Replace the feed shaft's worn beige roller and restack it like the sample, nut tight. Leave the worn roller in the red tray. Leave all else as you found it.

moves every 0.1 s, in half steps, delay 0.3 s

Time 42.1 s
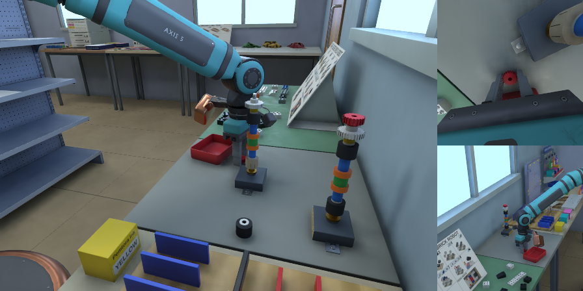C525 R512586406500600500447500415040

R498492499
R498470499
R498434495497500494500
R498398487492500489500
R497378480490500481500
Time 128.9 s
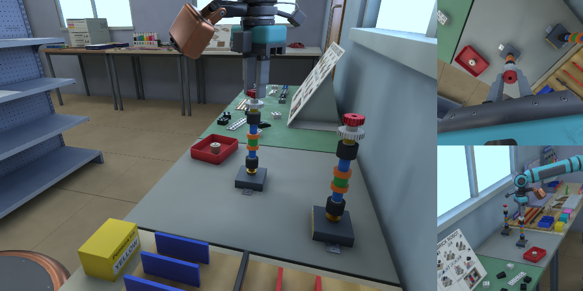C525 R516533381500600500552500415028

R496498498500492500510
R496498498500452500500
R498496499500408500500
R498496499500374500500
R498496499500362500500
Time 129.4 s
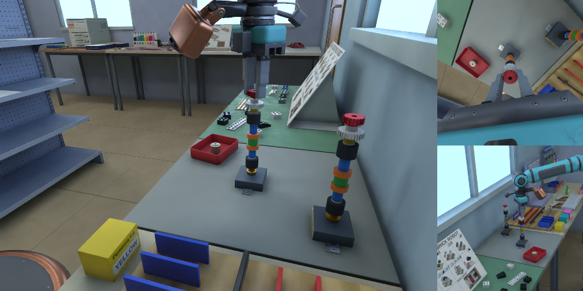C525 R516533381500600500550500413038

R498498499501358498500
R498498499501358498500
R498498499501358498500
R496496498498360499500
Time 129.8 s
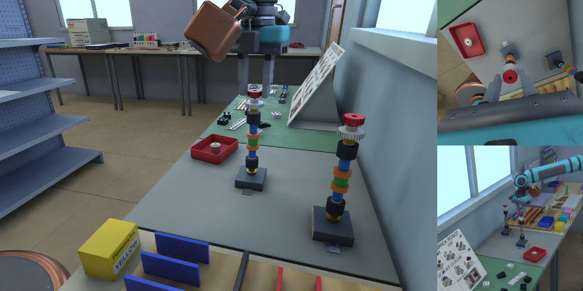C525 R516533381500600500591500459038

R496496498499360497500
R496496498499360497500
R498496499501360498500
R498496499500360500500
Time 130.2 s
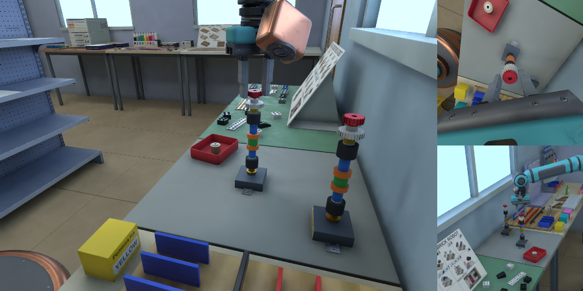C525 R516533381500600500591500541038

R498498499500360500500
R498498499500360500500
R496498498501360498500
R496496498501360498500
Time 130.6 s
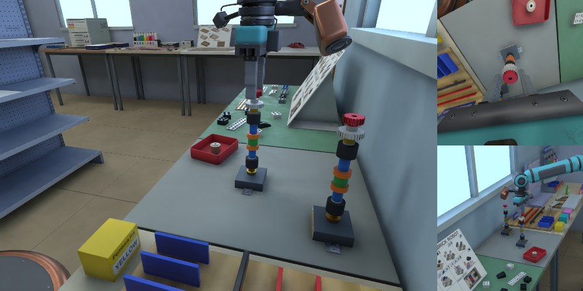C525 R516533381500600500531500595038

R496496498502358501500
R498496499500358500500
R499498497500360500500
R498498499500360500500
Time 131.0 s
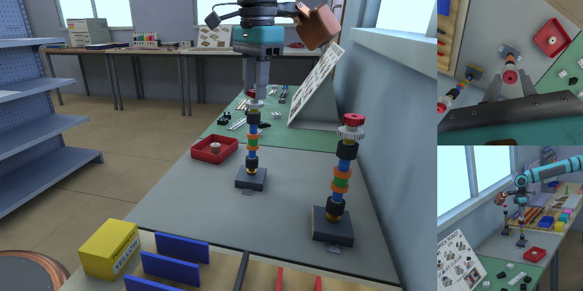C525 R516533381500600500450500587038

R496496498502360501500
R498496499502360501500
R498496499500360500500
R498496499500360500500
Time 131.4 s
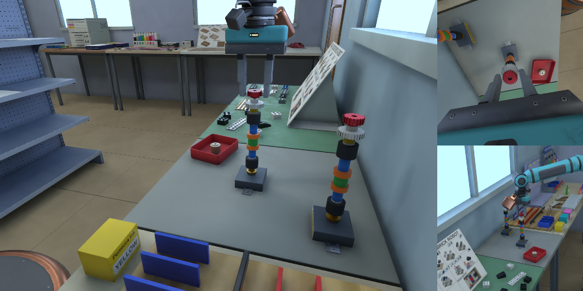C525 R516533381500600500405501531038

R498498499500360500500
R498498499499360502500
R498498499500360500500
R498496499500366500500
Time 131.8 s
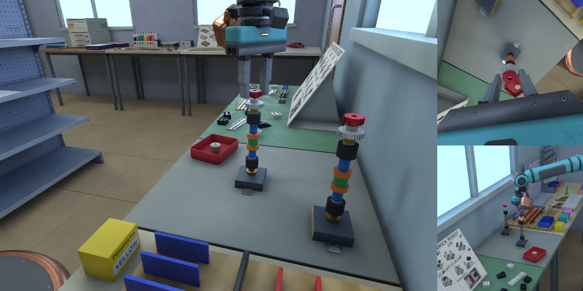C525 R516533381501600500419501442038

R496496498500406500500
R496496498498450499500
R498498499
hold
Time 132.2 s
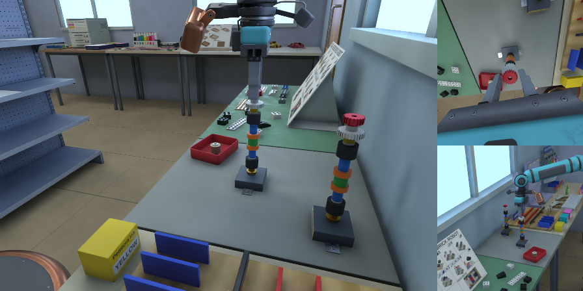C525 R516533381500600501488501401038

hold
hold
hold
R496496498500546500487
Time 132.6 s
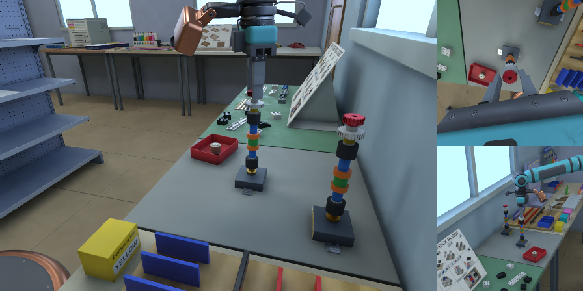C525 R516533381500600500511500401038

R496496498500594500500
R496496498502632501500
R496498498502640501500
R496496498502640501500
R496496498500640500496
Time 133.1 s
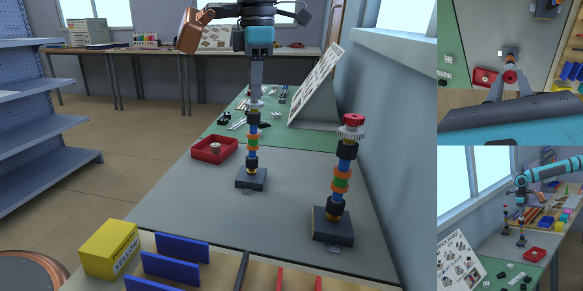C525 R516533381500600500489500401028

R496496498500642500500
R496496498500642500500
R496496498501640498500
R496496498501640498500
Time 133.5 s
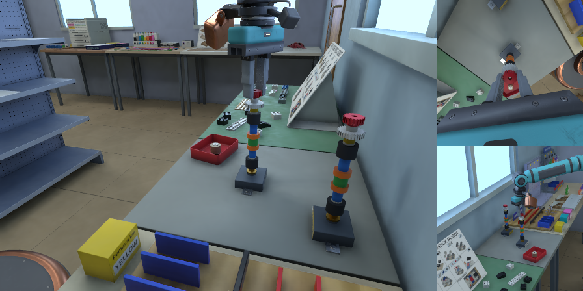C525 R516533381500600500419500441028

R496498498500640500500
R496498498500642500500
R496496498500640500500
R496496498500640500500
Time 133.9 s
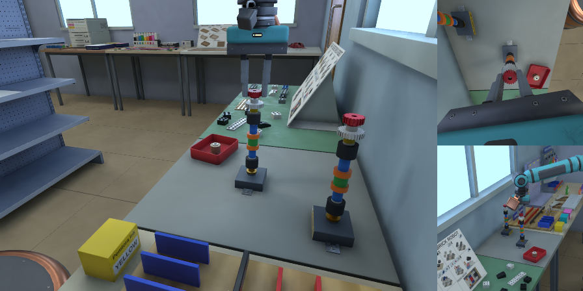C525 R516533381500600500402500521028

R496496498500640500500
R496496498500640500500
R496496498500640500500
R496496498500640500500
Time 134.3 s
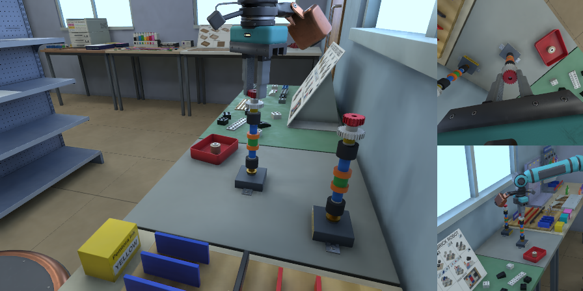C525 R516533381500600500450500587028

R496496498500642500500
R496496498500642500500
R496496498500642500500
R496496498500640500500
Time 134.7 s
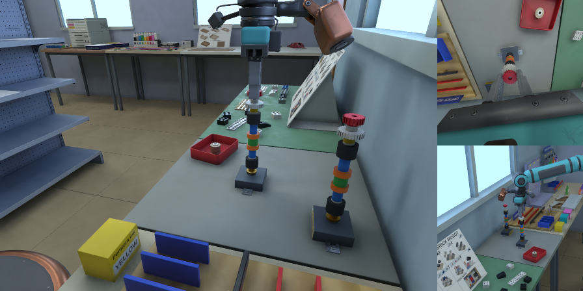C525 R516533381500600500531500595028

R496496498500640500500
R496496498500640500500
R496496498500640500500
R496496498500640500500
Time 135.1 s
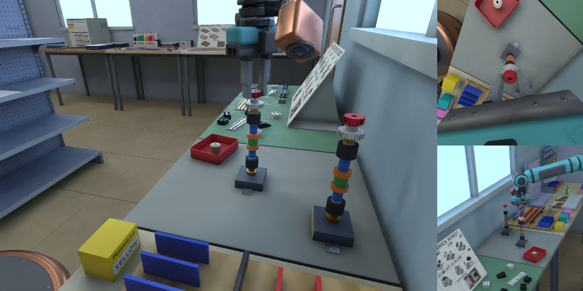C525 R516533381500600500592500540028

R496496498500640500500
R496496498500634500500
R496496498500594500500
R496496498500550500500
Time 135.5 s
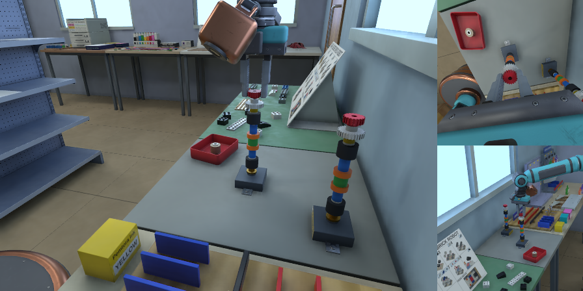C525 R516533381500600500595500469028

hold
hold
hold
R496496498500452500510
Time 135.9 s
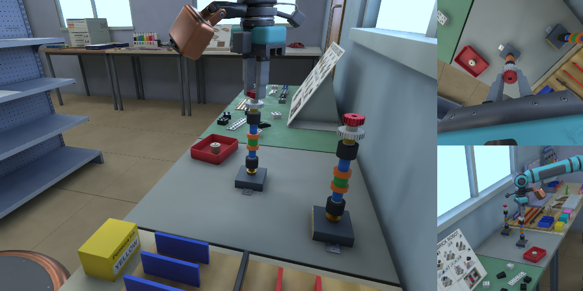C525 R516533381500600500551500414028

R496496498500406500500
R496496498500368500500
R498498499500360500500
R498498499500358500500
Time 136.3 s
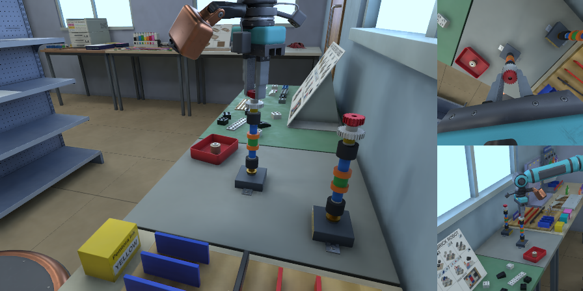C525 R516533381500600500553500415029

R498498499500358500500
R498498499498358499500
R498498499499360497500
R498496499501360498500
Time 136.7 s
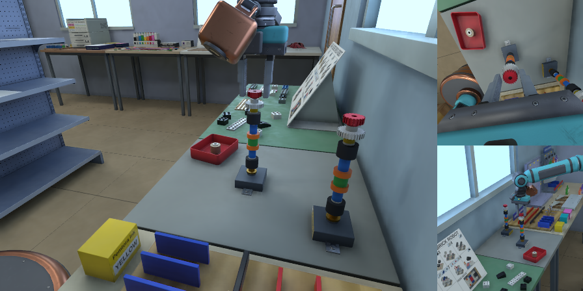C525 R516533381500600500598500479038

R496496498501360498500
R496496498500360500500
R498498499501360498500
R498496499501360498500
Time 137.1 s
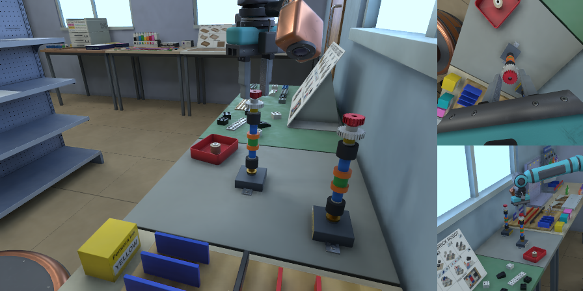C525 R516533381500600500581500559038

R498496499501360498500
R496496498500360500500
R496498498500360500500
R499498497500358500500
